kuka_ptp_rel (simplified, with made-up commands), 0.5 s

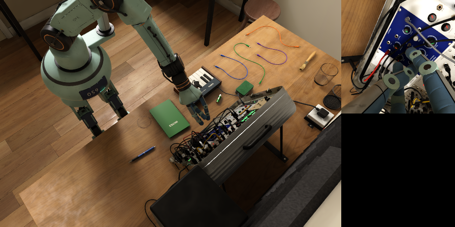R joints -30 37 112 57 -28 -34, 558 237 154, 71 0 -71, 71 0 71, 28, tips 0 25 136, 15 13 155, -17 10 156. Torso joints 292. Base. Camera 880 -187 1099, -39 31 -87, 66 75 -3

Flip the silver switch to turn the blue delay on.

GRIP(10.4)
SET_thumb({thumb_x 0.0, thumb_y -22.4, thumb_z 14.0})
SET_index({index_x -3.4, index_y -5.8, index_z -27.6})
SET_middle({middle_x 2.6, middle_y -1.2, middle_z -27.2})
